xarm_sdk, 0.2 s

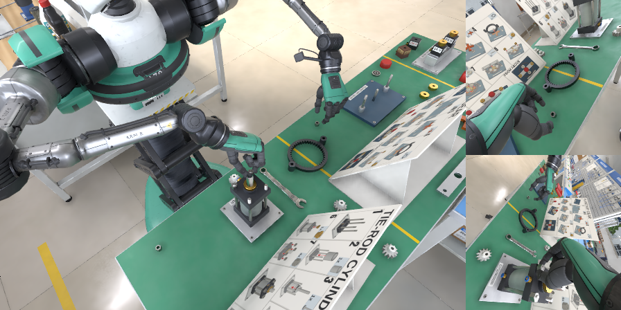R 460 27 150, 35 -10 -93, 23 97 -2, 0, tips 15 36 124, 16 59 125, 7 43 70, -10 40 62, -21 40 56. L 406 388 45, -6 -12 -99, -89 45 0, 21, tips 15 -21 124, 15 -72 125, 6 -43 73, -10 -40 66, -21 -39 59. Base. Camera 756 -223 733, -50 34 -80, 65 76 -8
right.set_servo_cartesian([460.5, 27.4, 150.1, -178.8, 21.3, 167.1])
right.set_gripper_position(3)
right.move_thumb(14.5, 35.6, 123.8)
right.move_index(15.8, 58.6, 124.7)
right.move_middle(6.7, 43.3, 70.4)
right.move_ring(-9.7, 40.3, 62.5)
right.move_little(-20.9, 39.8, 55.9)
left.set_servo_cartesian([406.0, 388.3, 44.8, 179.8, -7.7, -116.6])
left.set_gripper_position(189)
left.move_thumb(15.2, -21.3, 124.1)
left.move_index(14.8, -72.3, 124.9)
left.move_middle(6.1, -43.1, 73.4)
left.move_ring(-9.8, -39.8, 65.7)
left.move_little(-21.4, -38.9, 59.2)
base.move(0.0, 0.0, 0.0)

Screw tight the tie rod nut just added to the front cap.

right.set_servo_cartesian([461.9, 28.0, 149.9, -178.9, 21.9, 143.5])
right.set_gripper_position(0)
right.move_thumb(16.6, 48.0, 119.8)
right.move_index(17.7, 46.9, 120.5)
right.move_middle(6.7, 43.3, 67.4)
right.move_ring(-9.7, 40.3, 59.7)
right.move_little(-20.8, 39.8, 53.9)
left.set_servo_cartesian([406.5, 388.5, 44.5, 179.8, -7.7, -116.6])
left.set_gripper_position(188)
left.move_thumb(15.3, -21.8, 124.1)
left.move_index(14.7, -71.8, 124.8)
left.move_middle(6.0, -43.3, 73.0)
left.move_ring(-9.8, -39.8, 65.8)
left.move_little(-21.0, -38.9, 58.9)
